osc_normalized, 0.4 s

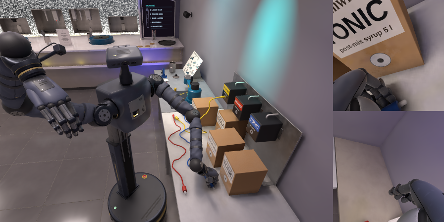R 309 -475 691, 0 0 -100, 100 0 0, 96, tips 15 -12 123, 21 106 124, 4 106 125, -13 107 122, -28 104 102. L 612 65 15, 11 -5 -99, -46 -89 -1, 19, tips 15 -30 125, 21 -63 126, 4 -65 125, -12 -65 121, -27 -66 110. Base. Camera 788 -659 1015, -48 68 -56, 82 58 0

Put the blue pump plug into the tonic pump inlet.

[0.000, 0.000, 0.000, 0.000, 0.000, 0.000, -1.00, 0.000, 0.000, 0.000, 0.000, 0.000, 0.000, 0.000, 0.000, 0.000, 0.000, 0.000, 0.000, 0.000, 0.000, 0.000, 0.000, 0.000, 0.000, 0.000, 0.000, 0.000, 0.99, -0.001, 0.003, 0.000, 0.000, 0.006, 0.001, 0.000, 0.022, 0.004, 0.000, 0.017, 0.000, 0.000, 0.044, 0.000, 0.000, 0.000, 0.000]
